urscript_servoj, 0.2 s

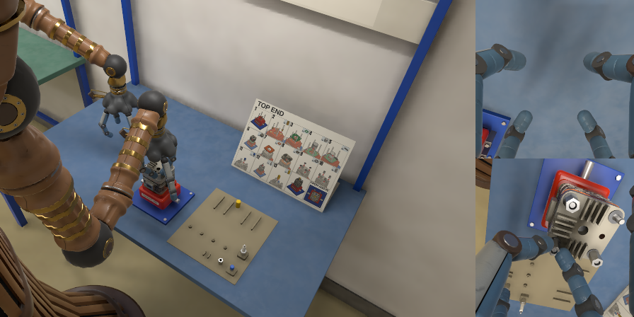R joints -6 4 -32 108 2 -110 46, 461 43 187, 1 0 -100, 99 -12 1, 8, tips 0 -16 178, 124 0 174, 2 12 180, -116 0 177. L joints 72 70 -129 103 57 -60 -43, 499 396 115, 0 0 -100, -1 100 0, 101, tips 0 60 179, 61 0 179, 0 -60 179, -60 0 179. Torso joints 692. Base. Camera 73 -745 1108, 49 52 -69, 78 -62 9
servoj([-0.1070, 0.0684, -0.5629, 1.8795, 0.0354, -1.9256, 0.7979]) # right
rq_move(245) # right
set_thumb([0.000, -0.016, 0.178]) # right
set_index([0.124, 0.000, 0.174]) # right
set_middle([0.002, 0.012, 0.180]) # right
set_ring([-0.116, 0.000, 0.177]) # right
servoj([1.2652, 1.2158, -2.2547, 1.7974, 0.9943, -1.0496, -0.7424]) # left
rq_move(123) # left
set_thumb([0.000, 0.060, 0.179]) # left
set_index([0.061, 0.000, 0.179]) # left
set_middle([0.000, -0.060, 0.179]) # left
set_ring([-0.060, 0.000, 0.179]) # left
set_torso([0.692])
set_base([0.000, 0.000, 0.0000])

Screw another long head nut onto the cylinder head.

servoj([-0.1286, 0.0666, -0.5440, 1.8789, 0.0306, -1.9271, 1.1304]) # right
rq_move(255) # right
set_thumb([0.000, -0.003, 0.171]) # right
set_index([0.129, 0.000, 0.170]) # right
set_middle([-0.002, -0.015, 0.163]) # right
set_ring([-0.115, 0.000, 0.178]) # right
servoj([1.2653, 1.2158, -2.2547, 1.7966, 0.9951, -1.0490, -0.7435]) # left
set_index([0.062, 0.000, 0.179]) # left
set_base([0.000, 0.000, 0.0005])
